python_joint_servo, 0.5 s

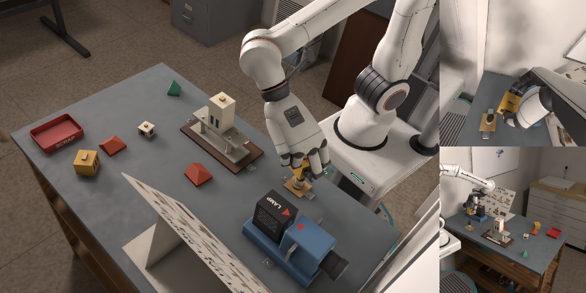R joints 14 0 118 7 98 -130, 408 48 169, -25 6 -97, 19 98 1, 47, tips 21 32 176, 33 100 178, 9 100 178, -14 60 80, -31 59 73. Torso joints 429. Camera 964 373 849, -44 -52 -73, -80 60 6
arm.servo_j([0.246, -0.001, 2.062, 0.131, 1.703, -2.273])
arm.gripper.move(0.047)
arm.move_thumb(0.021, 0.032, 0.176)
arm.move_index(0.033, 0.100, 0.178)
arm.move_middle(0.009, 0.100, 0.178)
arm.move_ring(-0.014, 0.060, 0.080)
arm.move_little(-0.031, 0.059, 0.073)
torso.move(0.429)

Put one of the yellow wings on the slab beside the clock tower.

arm.servo_j([0.466, 0.082, 1.822, 0.061, 1.838, -2.191])
arm.gripper.move(0.032)
arm.move_thumb(0.022, 0.049, 0.173)
arm.move_index(0.033, 0.093, 0.177)
arm.move_middle(0.008, 0.091, 0.175)
arm.move_ring(-0.014, 0.060, 0.079)
